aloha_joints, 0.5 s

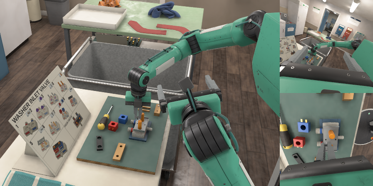R joints 29 55 -47 102 59 -86 -40, 514 -370 107, -1 1 -100, -97 26 1, 8. L joints 44 22 -6 109 -66 86 -19, 519 124 595, -14 -99 -7, -97 12 21, 110. Torso joints 860. Base. Camera 786 742 1028, -20 -80 -57, -98 22 4
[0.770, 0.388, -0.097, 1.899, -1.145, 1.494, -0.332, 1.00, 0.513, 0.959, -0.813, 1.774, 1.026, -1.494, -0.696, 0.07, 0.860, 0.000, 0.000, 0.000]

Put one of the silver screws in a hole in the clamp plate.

[0.770, 0.388, -0.097, 1.898, -1.145, 1.494, -0.333, 1.00, 0.497, 0.944, -0.822, 1.749, 1.001, -1.463, -0.695, 0.05, 0.860, 0.000, 0.000, 0.000]
